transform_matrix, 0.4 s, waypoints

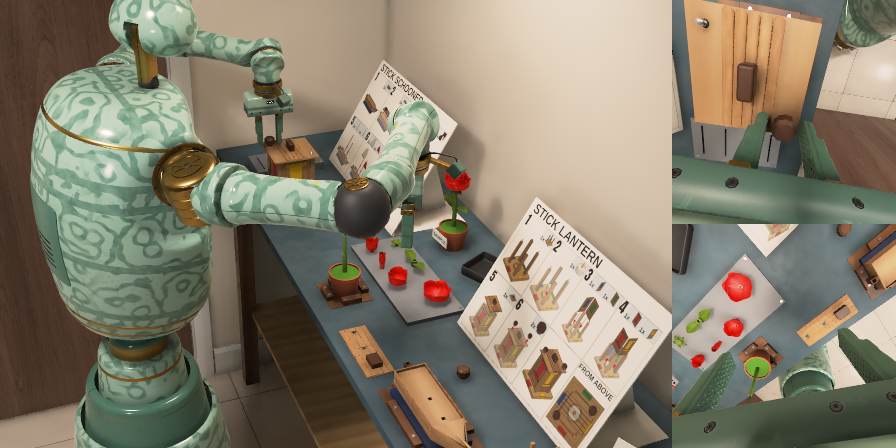R 460 -312 234, 0 0 -100, -58 -82 0, 110. L 461 312 151, 0 0 -100, -98 21 0, 34. Base. Camera -393 -1575 1143, 41 75 -51, 88 -48 0
right matrix: 0.816 -0.577 -0.001 0.460 -0.577 -0.816 -0.002 -0.312 0.001 0.002 -1.000 0.234; gripper: 0.110
left matrix: -0.210 -0.978 0.002 0.461 -0.978 0.210 0.000 0.312 -0.001 -0.002 -1.000 0.151; gripper: 0.034
base: 0.000 0.000 0.000

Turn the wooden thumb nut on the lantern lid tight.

right matrix: 0.817 -0.577 -0.001 0.460 -0.577 -0.817 -0.002 -0.312 0.001 0.002 -1.000 0.234
left matrix: -0.169 -0.986 0.002 0.461 -0.986 0.169 0.001 0.312 -0.001 -0.001 -1.000 0.151; gripper: 0.000
